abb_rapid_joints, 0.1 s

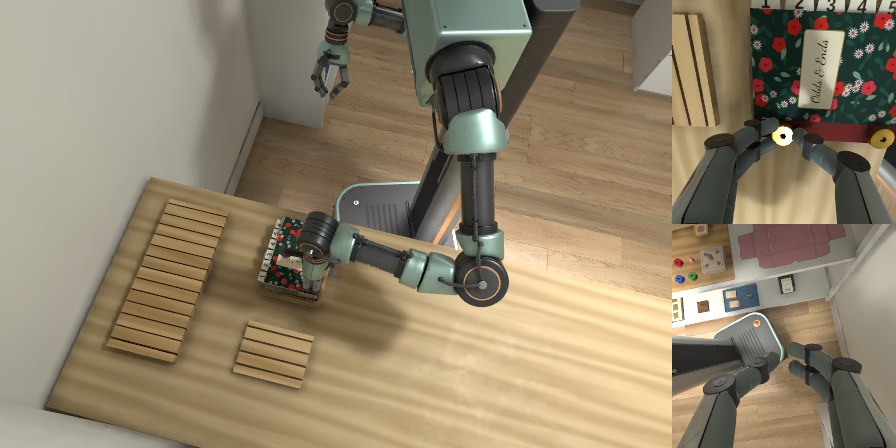R joints -30 0 138 23 -100 31, 275 -149 83, 12 38 -92, 91 -42 -6, 8, tips 0 -13 146, 12 12 146, -12 12 147. L joints -18 55 120 50 -91 96, 341 401 86, 0 3 -100, -32 -95 -3, 14, tips 0 17 145, 12 -13 146, -12 -15 147. Torso joints 772. Base. Camera 380 802 1245, -8 -42 -90, -100 7 5
T_ROB_R: MoveAbsJ [-29.5,0.4,137.8,23.1,-99.8,31.3], vmax, fine, tool0;
T_ROB_R: g_MoveTo 7.8;
T_ROB_R: Set_thumb [0.0,-13.1,145.5];
T_ROB_R: Set_index [11.5,11.5,146.1];
T_ROB_R: Set_middle [-11.5,12.1,146.6];
T_ROB_L: MoveAbsJ [-17.8,55.1,119.8,49.7,-90.8,95.5], vmax, fine, tool0;
T_ROB_L: g_MoveTo 13.6;
T_ROB_L: Set_thumb [0.0,16.7,145.0];
T_ROB_L: Set_index [11.5,-13.3,146.3];
T_ROB_L: Set_middle [-11.5,-14.7,146.7];
Set_torso [772.3];
Set_base [0.0,0.0,0.0];

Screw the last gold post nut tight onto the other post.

T_ROB_R: MoveAbsJ [-29.5,0.3,137.8,22.9,-100.0,31.3], vmax, fine, tool0;
T_ROB_R: g_MoveTo 7.9;
T_ROB_R: Set_thumb [0.0,-12.6,145.1];
T_ROB_R: Set_index [11.5,11.6,146.1];
T_ROB_R: Set_middle [-11.5,12.2,146.6];
T_ROB_L: MoveAbsJ [-18.9,56.6,119.7,51.0,-88.5,67.0], vmax, fine, tool0;
T_ROB_L: g_MoveTo 0.0;
T_ROB_L: Set_thumb [0.0,0.6,138.3];
T_ROB_L: Set_index [11.5,-1.6,141.5];
T_ROB_L: Set_middle [-11.5,-1.6,141.8];
